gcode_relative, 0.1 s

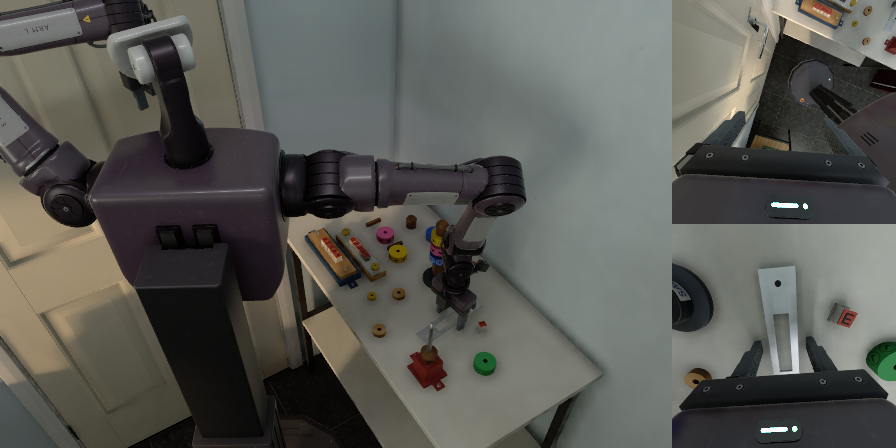R 209 -506 14, 1 0 -100, -80 -61 0, 62. L 322 139 585, 0 0 -100, -70 -71 0, 110. Base. Camera -707 -281 1227, 72 4 -69, 1 -100 -5

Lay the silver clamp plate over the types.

T1 G91 G1 X0.0 Y0.0 Z0.0 A0.1 B0.1 C0.0 S22.0
